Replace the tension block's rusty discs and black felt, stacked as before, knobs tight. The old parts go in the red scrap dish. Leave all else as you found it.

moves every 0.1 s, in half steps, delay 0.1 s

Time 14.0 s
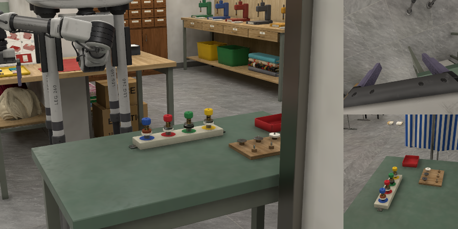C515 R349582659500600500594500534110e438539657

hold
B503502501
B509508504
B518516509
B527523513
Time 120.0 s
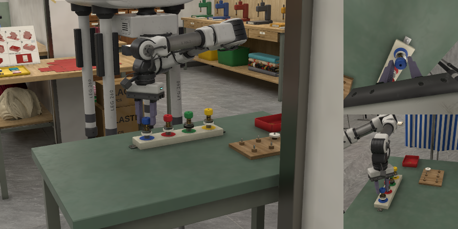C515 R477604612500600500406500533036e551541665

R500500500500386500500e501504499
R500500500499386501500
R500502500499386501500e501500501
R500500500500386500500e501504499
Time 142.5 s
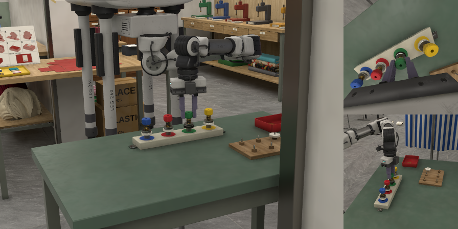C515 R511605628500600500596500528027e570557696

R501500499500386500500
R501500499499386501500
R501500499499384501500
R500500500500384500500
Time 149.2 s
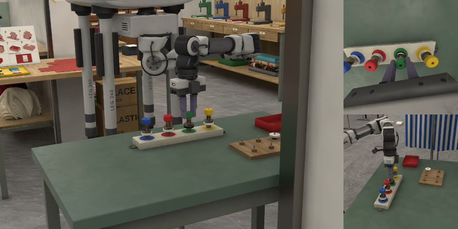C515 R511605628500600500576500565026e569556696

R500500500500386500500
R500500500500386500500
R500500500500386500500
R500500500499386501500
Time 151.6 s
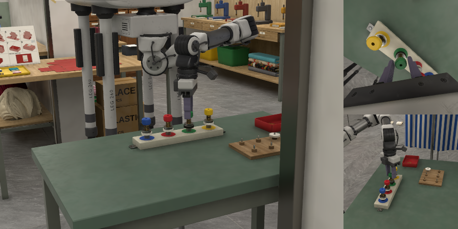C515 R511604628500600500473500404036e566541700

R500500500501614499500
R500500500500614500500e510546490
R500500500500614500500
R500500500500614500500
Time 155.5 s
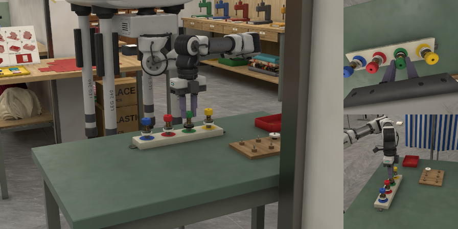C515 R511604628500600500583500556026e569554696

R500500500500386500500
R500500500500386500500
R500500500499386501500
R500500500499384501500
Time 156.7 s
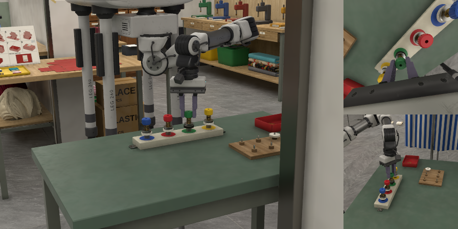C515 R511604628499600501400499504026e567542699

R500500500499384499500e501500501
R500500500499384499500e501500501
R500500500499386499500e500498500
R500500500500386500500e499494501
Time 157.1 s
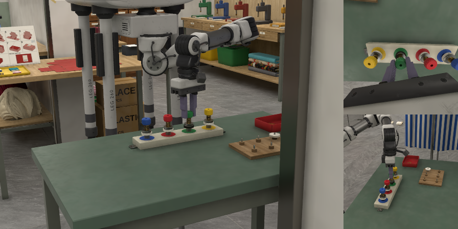C515 R511604628500600500431500428026e566542699

R500500500500394500510e501504499
R500500500500432500500
R500500500500474500500
hold
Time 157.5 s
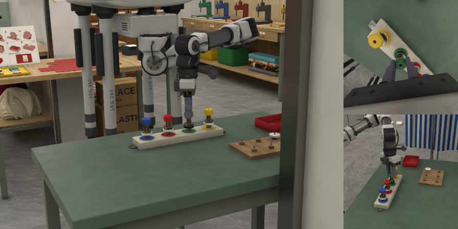C515 R511604628500600500493500400026e567542699

hold
hold
R500500500500508500500
R500500500500546500500e507524496
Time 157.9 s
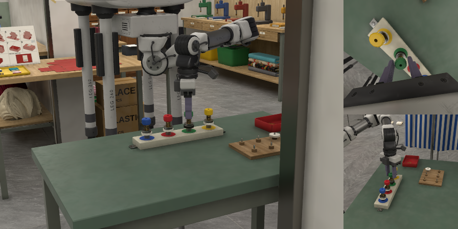C515 R511604628500600500495500400036e567542699

R500500500500588500500
R500500500500610500500
R500500500500614500500
R500500500500614500500
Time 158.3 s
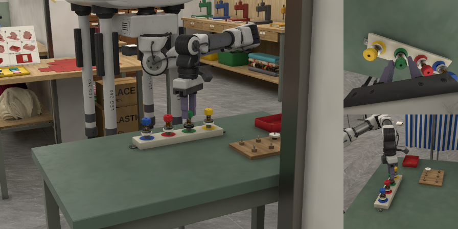C515 R511604628500600500437500422036e568548698

R500500500500614500500e506542489
R500500500500614500500
R500500500500614500500
R500500500499614499500
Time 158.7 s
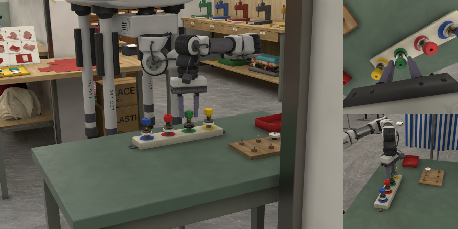C515 R511604628499600500400499495036e570556696

R500500500499614499500e499500499
R500500500501614499500e499492499
R500500500501614499500
R500502500500616500500e499502499
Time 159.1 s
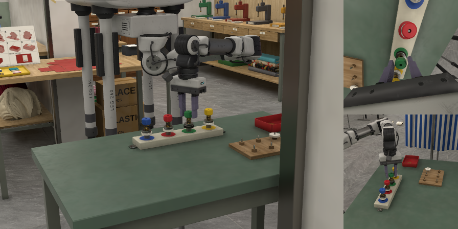C515 R511604628500600500429500571036e570558696

R500500500500616500500e499492501
R500498500500614500500
R500500500500614500500e499500499
R500502500501614499500e499488501
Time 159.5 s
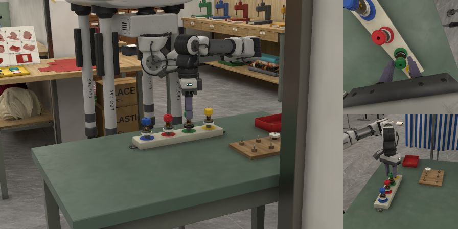C515 R511604628500600500505500600036e570559695

R500500500501614499500
R500500500500614500500e500510497
R500500500500614500500e500494503
R500500500500614500500
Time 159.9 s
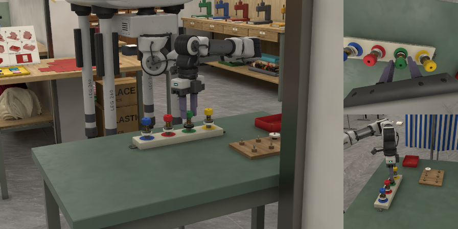C515 R511604627500600500578500563036e570559695

R500500500501616499500
R500500500500616500500e499494501
R500500500500606500500e500486506
R500500500499566499500
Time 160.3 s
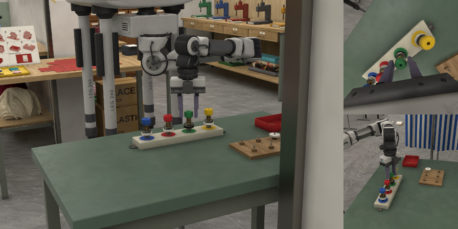C515 R511604627500600500599500484036e570559695

R500500500500526500500
hold
R500500500500500500480
hold
hold
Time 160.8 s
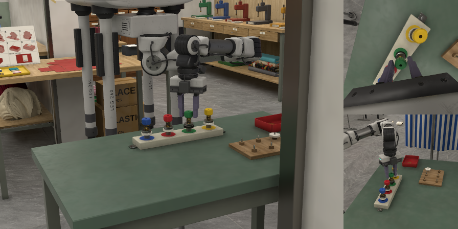C515 R511604628500600500594500465036e570559695

hold
hold
hold
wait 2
R500500500500454500500
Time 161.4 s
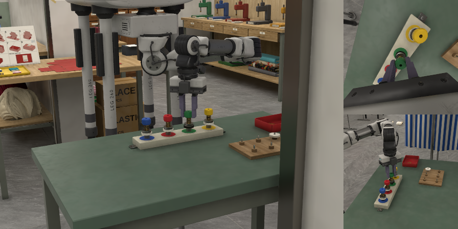C515 R511604627500600500594500465026e570559695

R500500500500406500500
R500500500500386500500
R500500500500386500500
R500500500499386501500
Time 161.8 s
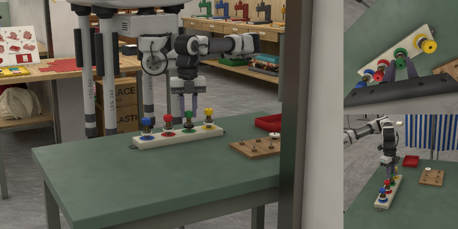C515 R511604628500600500598500518026e569555696

R500500500499386501500e493458513
R500500500499386501500
R500500500499386501500
R500500500499386501500
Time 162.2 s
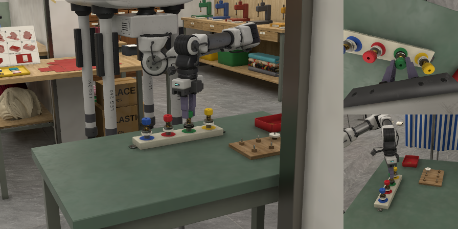C515 R511604628500600500553499585026e568546698

R500500500499384501500e496482507
R500500500499384501500e498496504
R500500500497386500500e498496504
R500500500497386500500e503504503
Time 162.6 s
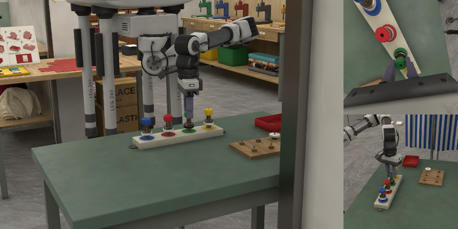C515 R511604628500600501472499596026e566541699

R500500500497386500500
R500500500497386500500e501504501
R500500500499386499500e500502500
R500500500499386499500e501504501
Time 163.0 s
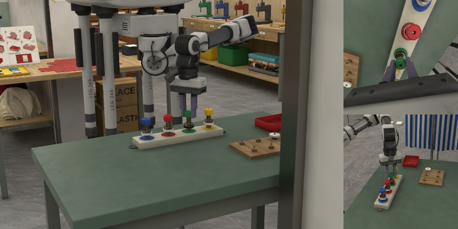C515 R511604628500600501410499544026e566541699

R500500500499384499500e500500500
R500500500500384500500e503506500
R500500500500386500500e501504499
R500500500500386500500e499494501
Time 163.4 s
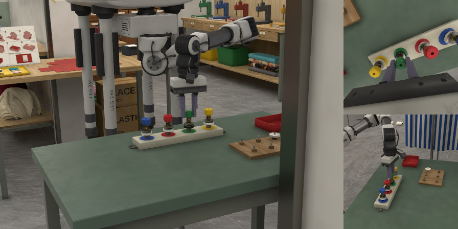C515 R511604628499600500407500462026e567542699

R500500500500386500500e500500500
R500500500500386500500e499494501
R500500500500392500510e501506499
R500500500500432500500e504512499
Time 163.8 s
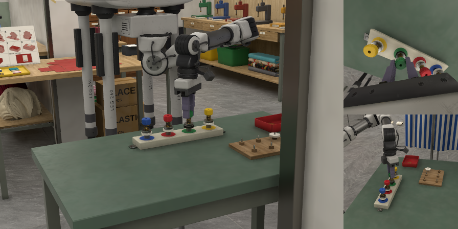C515 R511604628500600500466500406026e566541699

R500500500500474500500
hold
hold
hold
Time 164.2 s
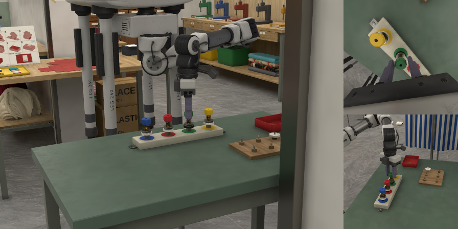C515 R511604628500600500496500400036e567543699

R500500500500508500500
R500500500500546500500
R500500500500588500500e510538493
R500500500500610500500
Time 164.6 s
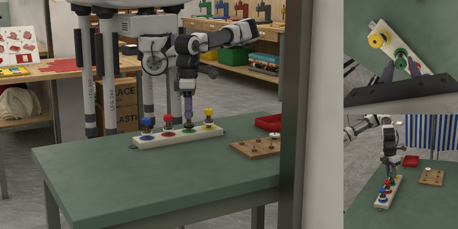C515 R511604628500600500482500402036e567544699

R500500500500614500500
R500500500500614500500
R500500500500614500500
R500500500500616500500e506538492
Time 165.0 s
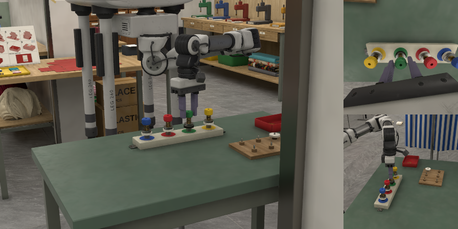C515 R511604628500600500416500445036e569552697

R500500500499616499500
R500500500499614499500
R500500500501614499500e500494500
R500500500501614499500
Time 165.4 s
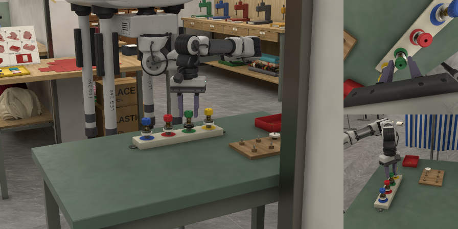C515 R511604628500600500404500526036e570559695

R500500500500614500500e499506496
R500502500500614500500e499494501
R500500500500614500500
R500498500501614499500
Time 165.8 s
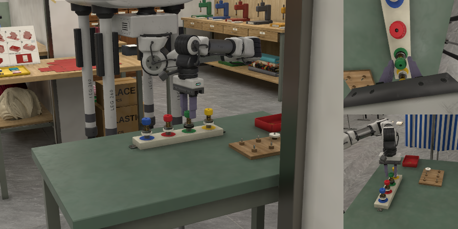C515 R511604627500600500455500589036e570558695

R500500500501614499500e500494500
R500500500500614500500e498486504
R500500500500614500500
R500500500500616500500e499500499
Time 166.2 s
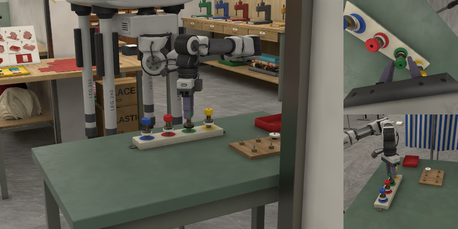C515 R511604628500600500536500593036e570558695

R501500499500616500500e499492501
R500500500500614500500
R500502500501614499500e500504497
R500500500501614499500e500488503
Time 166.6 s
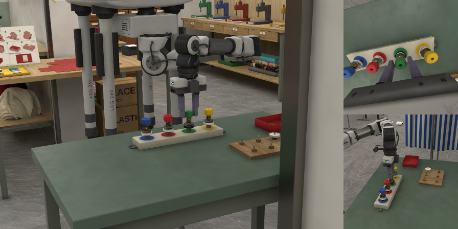C515 R511604628500600500593500536036e570559695

R500498500500606500500
R500500500500568500500
R500502500500526500500
hold
